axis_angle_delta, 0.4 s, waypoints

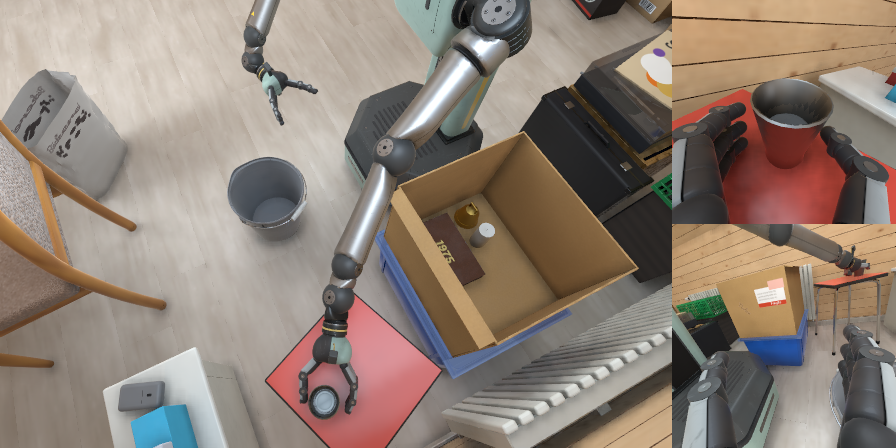R 447 -113 487, -28 96 -7, 95 27 -13, 126, tips 0 -75 145, 23 74 147, 0 74 147, -23 74 147. L 727 732 506, 51 80 -31, 84 -54 -1, 86, tips 0 52 146, 23 -51 147, 0 -51 147, -23 -51 147. Camera 693 728 1465, -17 -37 -92, -90 43 -1

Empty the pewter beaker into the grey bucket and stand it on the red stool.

right position: 0.0 0.1 0.0
left position: 0.0 0.0 0.0; rotation: 0.48 0.81 -0.33 0.3; gripper: 7.3; thumb: 0.0 -0.4 0.0; index: 0.0 0.8 0.0; middle: 0.0 0.8 0.0; ring: 0.0 0.8 0.0
